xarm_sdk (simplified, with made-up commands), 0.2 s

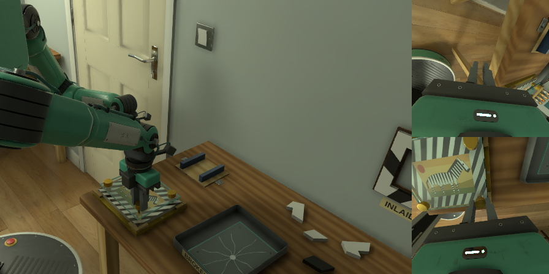R 553 -137 879, 1 1 -100, 78 -63 0, 24. L 483 215 779, 38 -33 -86, 65 -57 51, 13. Base. Camera 713 -883 1529, 0 87 -49, 99 6 10
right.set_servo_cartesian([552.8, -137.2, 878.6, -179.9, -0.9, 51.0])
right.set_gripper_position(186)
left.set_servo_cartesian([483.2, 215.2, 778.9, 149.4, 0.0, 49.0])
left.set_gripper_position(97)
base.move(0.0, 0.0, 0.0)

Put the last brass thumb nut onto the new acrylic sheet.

right.set_servo_cartesian([553.4, -137.6, 875.2, -180.0, -1.0, 50.9])
right.set_gripper_position(0)
left.set_servo_cartesian([483.3, 215.1, 778.8, 149.4, 0.0, 49.0])
base.move(0.1, 0.0, 0.0)
